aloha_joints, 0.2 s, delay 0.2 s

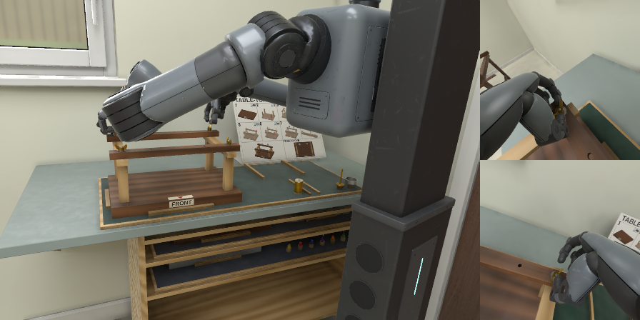R joints 50 23 -60 108 18 -97 104, 549 66 209, 8 27 -96, 92 -39 -3, 14, tips 17 25 108, 26 68 109, 6 44 75, -13 40 66. L joints 27 58 -32 106 25 -88 106, 622 359 184, 22 -14 -96, -45 -89 3, 7, tips 18 -30 107, 25 -62 108, 6 -44 75, -13 -40 66. Torso joints 711. Base. Camera -419 670 432, 76 -58 -29, -60 -80 4
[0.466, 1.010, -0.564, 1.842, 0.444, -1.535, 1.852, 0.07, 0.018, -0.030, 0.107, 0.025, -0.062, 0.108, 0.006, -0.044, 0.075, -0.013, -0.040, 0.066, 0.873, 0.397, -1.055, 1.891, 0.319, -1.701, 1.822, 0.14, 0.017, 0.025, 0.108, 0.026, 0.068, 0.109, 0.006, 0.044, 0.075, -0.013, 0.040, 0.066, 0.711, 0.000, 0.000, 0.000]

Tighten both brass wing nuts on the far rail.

[0.451, 1.106, -0.567, 1.859, 0.552, -1.338, 1.494, 0.00, 0.019, -0.044, 0.101, 0.024, -0.049, 0.102, 0.006, -0.044, 0.069, -0.013, -0.040, 0.061, 0.872, 0.398, -1.054, 1.891, 0.320, -1.699, 1.821, 0.14, 0.017, 0.025, 0.108, 0.026, 0.068, 0.109, 0.006, 0.044, 0.075, -0.013, 0.041, 0.066, 0.711, 0.000, 0.000, 0.000]
